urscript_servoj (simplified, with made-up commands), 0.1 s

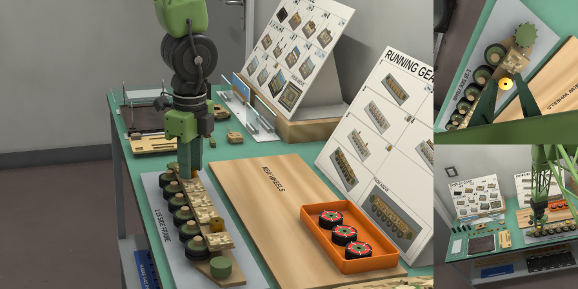R joints -4 60 110 -1 10 48, 806 53 56, 0 0 -100, 68 73 0, 35. Torso joints 858. Base. Camera 559 -1020 580, 25 89 -39, 96 -27 0
servoj([-0.0711, 1.0473, 1.9186, -0.0104, 0.1732, 0.8307])
rq_move(170)
set_torso([0.858])
set_base([0.000, 0.000, 0.0000])

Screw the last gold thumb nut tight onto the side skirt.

servoj([-0.0708, 1.0473, 1.9189, -0.0067, 0.1726, 0.4870])
set_base([0.000, 0.000, -0.0001])
